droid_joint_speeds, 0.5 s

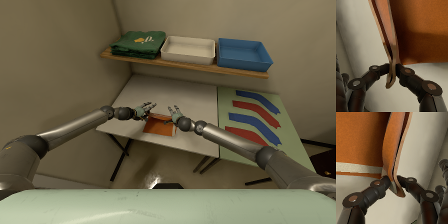R joints 33 31 -67 99 -10 -56 68, 598 -45 871, 67 19 -72, 69 20 69, 2, tips 0 -9 145, 23 77 145, 0 10 147, -23 78 145. L joints 44 46 -69 92 -28 -19 66, 632 149 872, 53 -43 -73, -57 46 -68, 1, tips 0 11 146, 23 -88 140, 0 -8 147, -23 -77 145. Torso joints 837. Base. Head 0 53. Camera 130 1 1555, 60 0 -80, 0 -100 0

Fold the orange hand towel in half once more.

[0.01, 0.03, -0.29, -0.01, 0.41, 0.05, -0.12, 1.00, 0.000, 0.000, 0.000, 0.000, 0.000, 0.000, 0.000, 0.000, 0.000, 0.000, 0.000, 0.000, -0.17, 0.07, -0.03, 0.06, 0.23, 0.04, -0.12, 1.00, 0.000, 0.000, 0.000, 0.000, 0.000, 0.000, 0.000, 0.000, 0.000, 0.000, 0.000, 0.000, 0.002, 0.000, 0.000, 0.000, 0.00, 0.00]
